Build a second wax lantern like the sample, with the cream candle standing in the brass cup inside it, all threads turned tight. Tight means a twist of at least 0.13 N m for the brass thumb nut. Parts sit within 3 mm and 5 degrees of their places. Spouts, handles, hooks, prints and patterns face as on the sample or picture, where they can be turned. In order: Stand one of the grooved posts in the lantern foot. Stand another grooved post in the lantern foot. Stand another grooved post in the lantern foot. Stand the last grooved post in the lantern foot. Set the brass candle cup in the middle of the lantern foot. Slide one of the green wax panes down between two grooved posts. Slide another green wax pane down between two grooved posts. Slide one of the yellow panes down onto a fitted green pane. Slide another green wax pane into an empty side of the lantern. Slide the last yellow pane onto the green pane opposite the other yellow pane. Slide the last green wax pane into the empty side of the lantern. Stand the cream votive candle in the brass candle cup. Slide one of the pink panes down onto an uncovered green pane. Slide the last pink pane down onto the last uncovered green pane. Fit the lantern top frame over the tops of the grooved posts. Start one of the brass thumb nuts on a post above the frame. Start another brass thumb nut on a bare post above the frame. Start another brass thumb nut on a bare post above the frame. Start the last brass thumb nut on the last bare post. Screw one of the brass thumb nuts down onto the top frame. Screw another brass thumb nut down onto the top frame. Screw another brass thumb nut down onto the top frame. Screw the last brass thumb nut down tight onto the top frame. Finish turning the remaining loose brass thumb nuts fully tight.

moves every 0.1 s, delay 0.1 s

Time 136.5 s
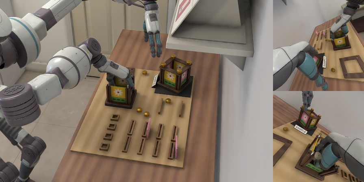C538 R485763582506600501598495479032t521531653i534585655m509584654e407700482 L520736636500600499472501596119t521514652i530370654m506370654e431704732

Ri500502500m500502500
hold
hold
hold
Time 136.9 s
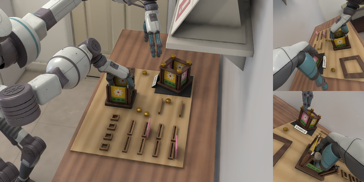C538 R485763582506600501598495479038t521529653i534587655m509587654e407700482 L520736636500600499472501596119t521514652i530370654m506370654e431704732

hold
R500491500
R500480500e496488500
R500469500e494480502
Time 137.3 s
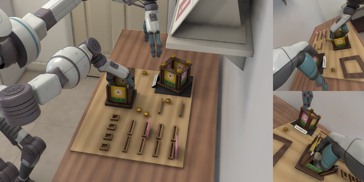C538 R485762582506600501598495479038t521529653i534587655m509587654e407699483 L520736635500600499472501596119t521514652i530370654m506370654e431704732

R500463500500499501500e493480501
R501456497e492481500
R505455492t501503500i500497500m500498500e490480498
R511462480t501506500i500494500m500495500
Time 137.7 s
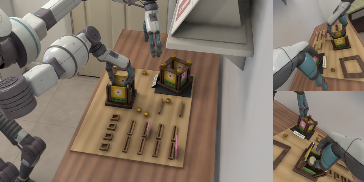C538 R485747582505600501598495480038t521529653i534587655m509587654e404691483 L520736636500600499472501596119t521514652i530370654m506370654e431704732

R517475468i500494500m500492500
R521495460500499500500t500505500i500494500m500495500
R523509457t500504500i500494500m500495500e490512480
R524517457t500504500m500496500
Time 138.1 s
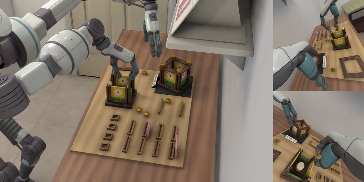C538 R491736570505600501598495480025t522535653i534581655m509580654e399689478 L520736636500600499472501596119t521514652i530370654m506370654e431704732

R522518458t499500500i500498500m500499500
R522519458t500504499i499497499m500498499
R522519459499500500500t500501500i500499500m500499500e494516486
R522519458t500501500i500499500e494513488
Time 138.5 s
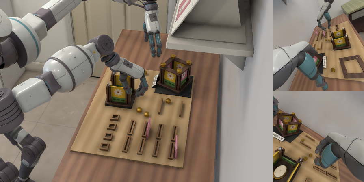C538 R501743552505600501598496481018t521538653i534576655m509577654e396697469 L520736636500600499472501596119t521514652i530370654m506370654e431704732

R522518459t500504499i500498499m500498499e493515487
R521518460t500501500i500501500m500501500e494516488
R520517464m500501500e496515491
R515513472m500501501e498512494
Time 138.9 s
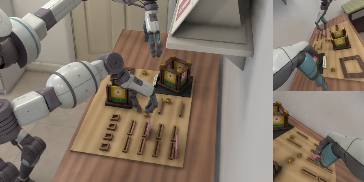C538 R511751534504600501598496481013t522541653i534574654m509575654e393703464 L520736636500600499472501596119t521514652i530370654m506370654e431704732

R510509482e498507496
R504503491
R501501498
R500499501500499499500
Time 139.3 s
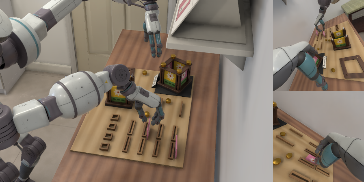C538 R516755525504600501598496481016t521540653i534576655m509576655e393706463 L520736635500600499472501596119t521514652i530370654m506370654e431705732

hold
hold
R500506500
R499511500499500501500
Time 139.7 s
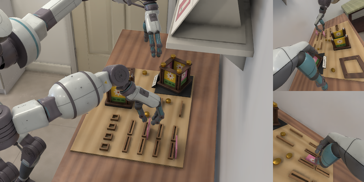C538 R516755525505600501598495482016t521540653i534576655m509576655e393707462 L520736635500600499472501596119t521514652i530370654m506370654e431705732

R499513500
R500511501
R501510500
R500509500
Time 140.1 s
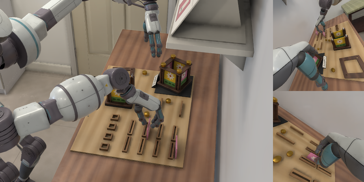C538 R515760525504600500598496482016t521540653i534576655m509576655e393709462 L520736636500600499472501596119t521514652i530370654m506370654e431705732

R500507500
hold
hold
Rt500501500i500498500m500498500
